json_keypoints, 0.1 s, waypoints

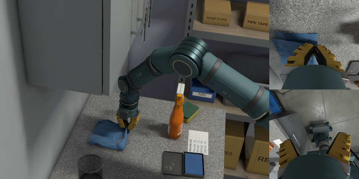R 459 75 248, 0 0 -100, 0 -100 0, 87. L 224 726 36, 0 0 -100, -3 -100 0, 1. Camera -905 384 1058, 78 22 -59, 31 -95 5
{"right": {"points": [458.7, 75.1, 368.2, 458.8, 128.5, 248.2, 458.7, 21.5, 248.3]}, "left": {"points": [224.2, 725.2, 156.5, 224.0, 715.4, 36.5, 224.6, 735.9, 36.5]}}

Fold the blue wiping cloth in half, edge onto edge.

{"right": {"points": [458.7, 74.9, 368.3, 458.7, 128.4, 248.3, 458.7, 21.4, 248.3]}, "left": {"points": [224.6, 724.4, 171.4, 224.3, 714.8, 51.4, 225.0, 734.7, 51.5]}}
